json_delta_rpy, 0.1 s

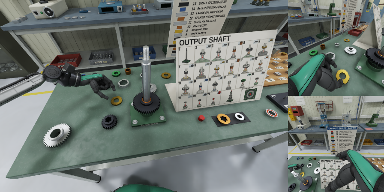R 501 -258 461, 0 61 -79, 100 0 0, 96, tips 15 -12 123, 21 106 124, 4 106 125, -13 107 122, -28 104 102. L 532 222 51, -19 -58 -79, -95 31 0, 26, tips 15 -18 124, 15 -76 125, 6 -44 74, -10 -40 66, -21 -39 60. Base. Camera 192 10 431, 66 9 -75, 11 -99 -3

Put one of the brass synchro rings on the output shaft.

{"left": {"position": {"x": -0.5, "y": -0.3, "z": -1.2}, "rotation": {"roll": 0.0, "pitch": 0.0, "yaw": 0.7}}}
